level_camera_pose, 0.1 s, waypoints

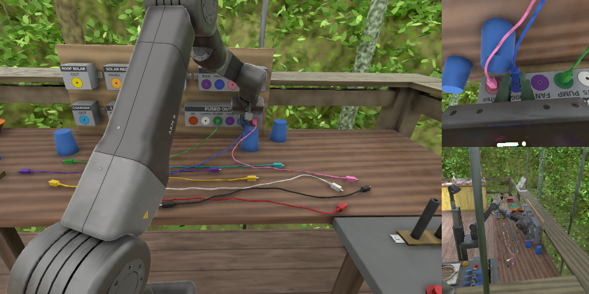R 98 330 861, -2 84 54, -100 0 -3, 13. Base. Camera 443, 1 46 89, 100 -2 0
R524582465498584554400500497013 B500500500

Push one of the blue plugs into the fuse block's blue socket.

R524583470499585553400500498000 B500499500
